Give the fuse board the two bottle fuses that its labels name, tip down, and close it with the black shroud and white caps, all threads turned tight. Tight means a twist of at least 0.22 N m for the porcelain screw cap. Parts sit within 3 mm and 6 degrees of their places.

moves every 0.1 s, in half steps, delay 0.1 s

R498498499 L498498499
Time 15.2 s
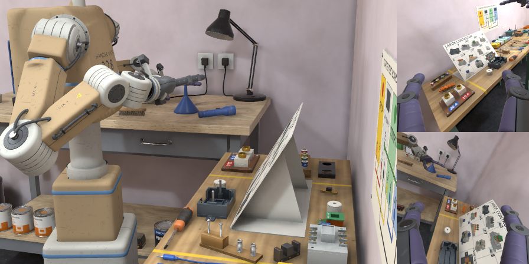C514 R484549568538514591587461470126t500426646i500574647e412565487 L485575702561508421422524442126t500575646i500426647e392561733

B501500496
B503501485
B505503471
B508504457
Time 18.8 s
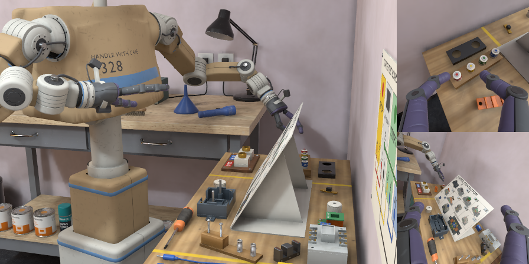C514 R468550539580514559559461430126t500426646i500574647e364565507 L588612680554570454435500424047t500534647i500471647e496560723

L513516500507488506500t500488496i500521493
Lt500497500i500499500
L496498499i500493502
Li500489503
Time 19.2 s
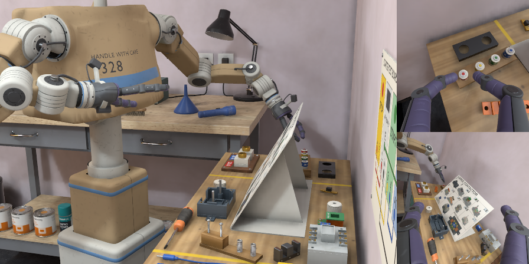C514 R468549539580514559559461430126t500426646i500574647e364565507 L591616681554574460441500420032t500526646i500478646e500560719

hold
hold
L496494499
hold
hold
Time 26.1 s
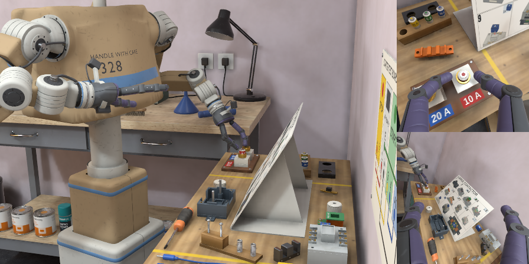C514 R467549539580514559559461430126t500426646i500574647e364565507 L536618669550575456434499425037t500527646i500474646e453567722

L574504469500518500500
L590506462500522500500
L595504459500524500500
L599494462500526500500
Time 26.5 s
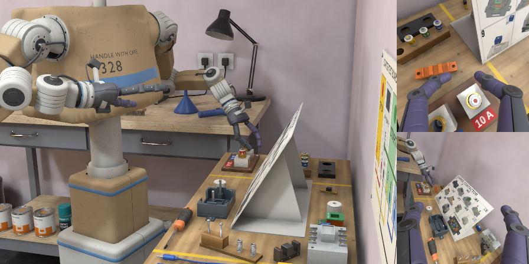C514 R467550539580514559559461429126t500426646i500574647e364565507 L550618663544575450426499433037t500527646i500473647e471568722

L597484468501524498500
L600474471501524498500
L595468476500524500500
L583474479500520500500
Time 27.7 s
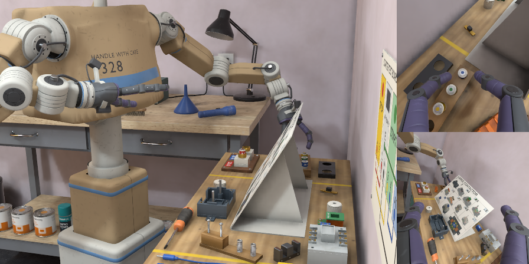C514 R468549539580514559559461430126t500426646i500574647e364565507 L586616651526575439408500460037t500527646i500473647e517558705

L505540485t500499500i500501500
L504536487501500498500t500496499i500506499
L501530488t500501501i500499501
L501520490
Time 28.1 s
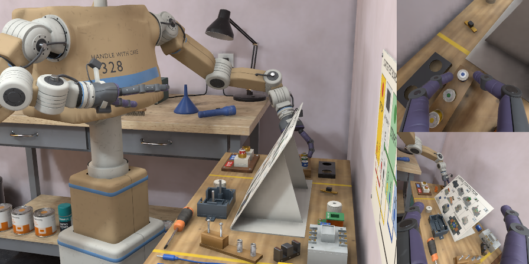C514 R468550539580514559559461430126t500426646i500574647e364565507 L588625647526575439408500460030t500524645i500477646e518560700

L499510496
L499502498
Li500499500
hold
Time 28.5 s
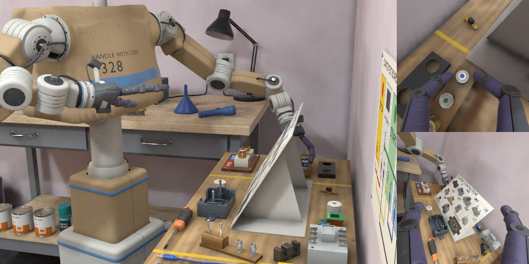C514 R468550539580514559559461430126t500426646i500574647e364565507 L588628646527575439408500460033t500526646i500476647e519560699

L498496501t500493500i500507500
Lt500487500i500513500
Lt500497499i500504499
Lt500493498i500510497
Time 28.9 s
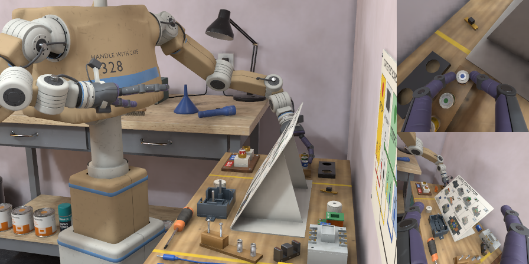C514 R468550539580514559559461430126t500426646i500574647e364565507 L588628646527575439408500460019t500518647i500482647e519560699

Lt500491496i500515494
Lt500488496i500516494
L498494499
L498482501i500515494
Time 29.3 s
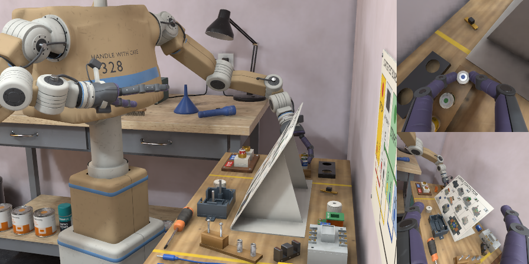C514 R468550539580514559559461430126t500426646i500574647e364565507 L588628647527575439408500460016t500517646i500484646e519560699

L498466501
L496456501
L496452501500498500500
L489452509500492500500
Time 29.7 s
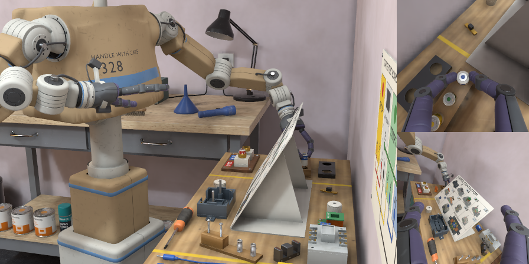C514 R468550539580514559559461430126t500426646i500574647e364565507 L588621647527575440409500459016t500517646i500484646e518560701

L476456518500486500500
L452464536498478499500
L432474553498472499500
L422482560498468501500
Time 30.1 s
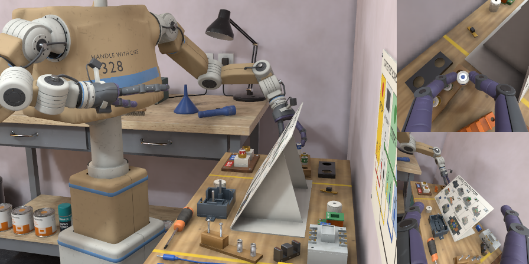C514 R468550539580514559559461430126t500426646i500574647e364565507 L579613654536575444416500446016t500517646i500484646e505562714

L419486562499466502500
L424490559500466500500
L426490560500464500500e393518525
L432490555500464500500
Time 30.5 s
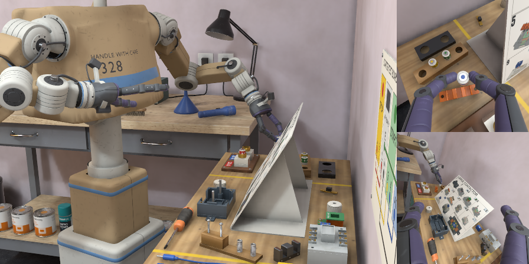C514 R467550539580514559559461430126t500426646i500574647e364565507 L564610666549575455432500427016t500517646i500484646e483565723

L434492554500464500500
L437492552500464500500
L440492547500464500500
L452494536500472500500
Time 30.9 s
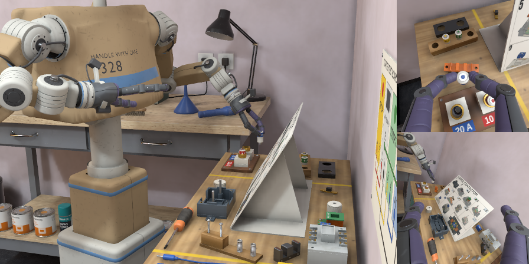C514 R467550539580514559559461430126t500426646i500574647e364565507 L551608678559575469454500411016t500517646i500484646e462566724

L465494527500480500500
L483496514500488500500
L494498505
hold
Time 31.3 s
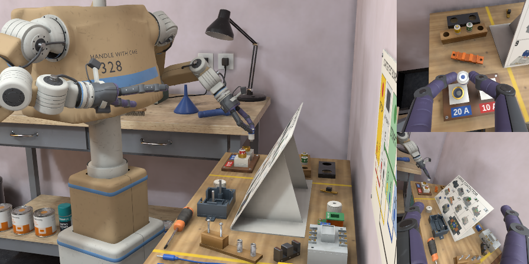C514 R467550539580514559559461430126t500426646i500574647e364565507 L546608681562575475463500407016t500517646i500484646e455567722

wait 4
L499498502
hold
hold
hold
L489504516501500502500
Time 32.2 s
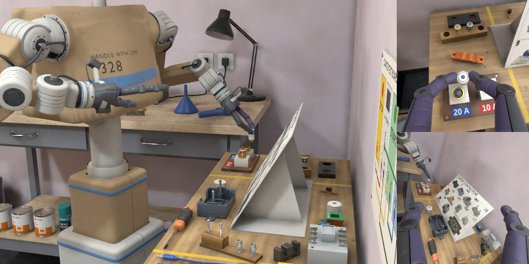C514 R467550539580514559559461430126t500426646i500574647e364565507 L546608681562575475463500407016t500517646i500484646e455566722

L479512529501500504500
L479522529
L486530521499500502500
L493532510
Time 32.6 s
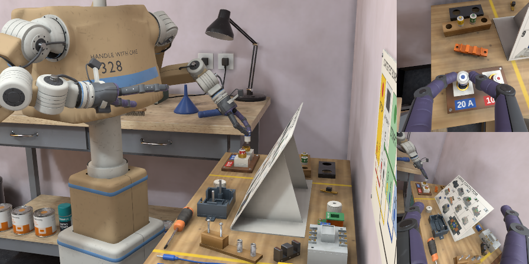C514 R467549539580514559559461430126t500426646i500574647e364565507 L543612686560576475463499407016t500517646i500484646e451565722

L497530503
L498530499
L498528499
L498528499
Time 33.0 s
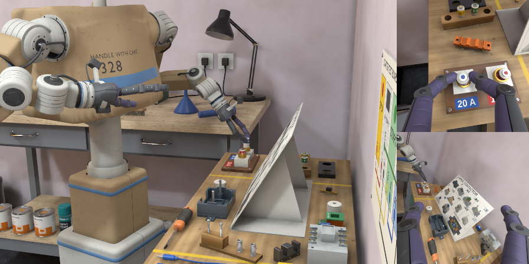C514 R467550539580514559559461430126t500426646i500574647e364565507 L542619687560576475463499407016t500517646i500484646e448568718

L500524500
L500516500
hold
L498500501
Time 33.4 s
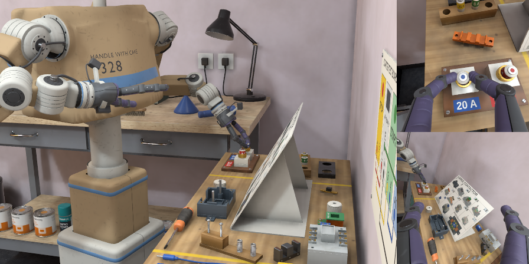C514 R467549539580514559559461430126t500426646i500574647e364565507 L543623687560576475463499407016t500517646i500484646e446571714

hold
Lt500492497i500511496
Lt500497499i500504499
Lt500501500i500499500
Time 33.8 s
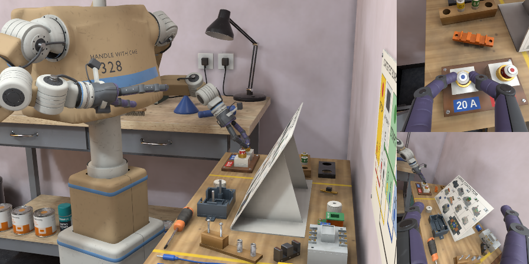C514 R467550539580514559559461430126t500426646i500574647e364565507 L542623687560576475463499407016t500517646i500484646e446571714

Lt500503500i500497500
L498496501t500505500i500495500
L493480504t500517500i500483500
L488466505t500527500i500473500
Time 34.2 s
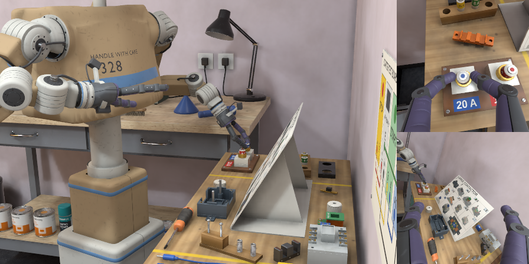C514 R467550539580514559559461430126t500426646i500574647e364565507 L542623687560576475463499407025t500522646i500480646e446571714

L500466500t500534500i500465500
L519474491t500536500i500462500
L549482475500498500500t500528500i500469500
L576486462500496500500t500517499
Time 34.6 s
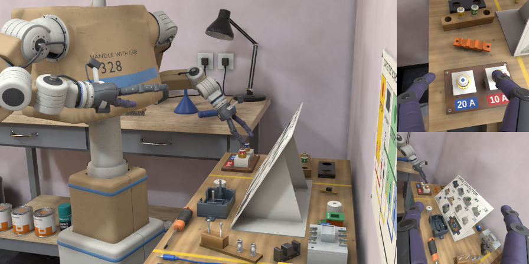C514 R467549539580514559559461430126t500426646i500574647e364565507 L544617686560576475463499407109t500564647i500438648e448568718

L590490456500494500500i500493499
L595494455
L596496451500496500500
L594496450500496500500
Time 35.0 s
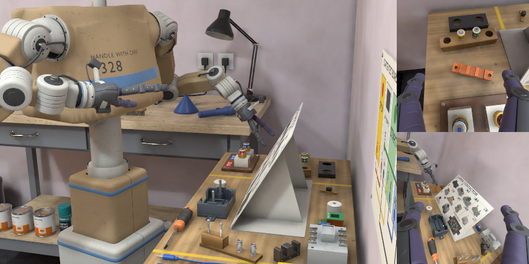C514 R468550539580514559559461430126t500426646i500574647e364565507 L564616677561576478466499406126t500575646i500426647e469573717

L594498450501494498500
L592500450501494498500
L592504448499496498500
L590508447499496498500
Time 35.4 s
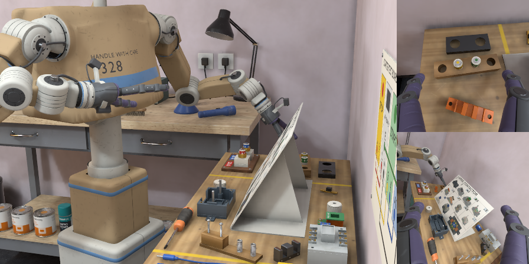C514 R468550539580514559559461430126t500426646i500574647e364565507 L587617665562576480470500405126t500575646i500426647e494576704

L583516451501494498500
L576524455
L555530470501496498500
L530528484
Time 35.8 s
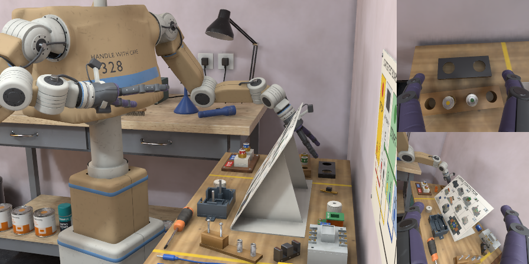C514 R468550539580514559559461430126t500426646i500574647e364565507 L602621657562576483473500404126t500575646i500426647e504575695

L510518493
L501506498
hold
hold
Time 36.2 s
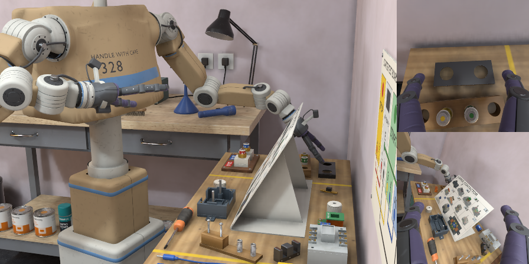C514 R467550539580514559559461430126t500426646i500574647e364565507 L605625656563576483474500403126t500575646i500426647e507574691

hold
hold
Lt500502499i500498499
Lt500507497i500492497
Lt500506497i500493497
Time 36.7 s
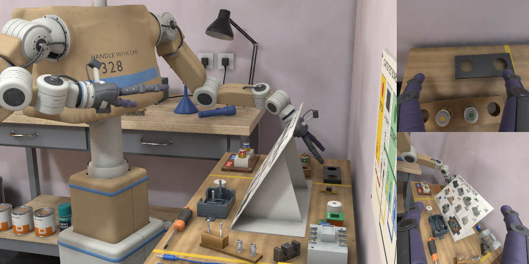C514 R468550539580514559559461430126t500426646i500574647e364565507 L605625655563576483474500403126t500576645i500425646e507574691

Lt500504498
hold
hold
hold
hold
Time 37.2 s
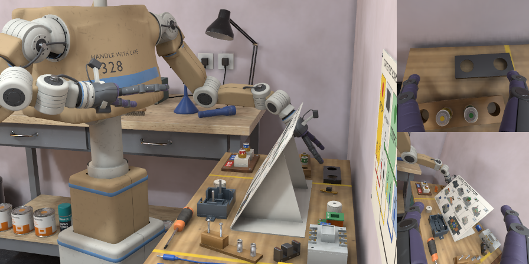C514 R468550539580514559559461430126t500426646i500574647e364565507 L605625655563576483474500403126t500582643i500419644e507574691

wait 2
L501492488498504499500e508494500
L501486475498508499500
L498478464501512498500
L493474458501516498500
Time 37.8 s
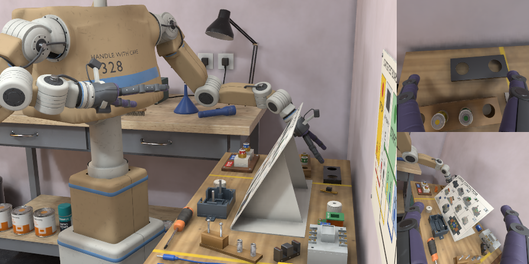C514 R468550539580514559559461430126t500426646i500574647e364565507 L605623652563575480470500404126t500582643i500419644e508573691

L494484463500514500500
L500498471500510500500
L504514480498508499500
L507520490498508499500
